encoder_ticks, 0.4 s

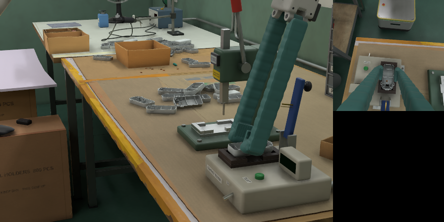R joints 4 56 36 0 106 -2, 1057 -65 849, -31 2 -95, 3 100 1, 40. Torso joints 229. Camera 605 -979 1220, 28 91 -30, 96 -29 -1
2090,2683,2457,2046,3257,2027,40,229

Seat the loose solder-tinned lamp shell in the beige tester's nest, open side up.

2090,2683,2470,2047,3243,2026,37,229
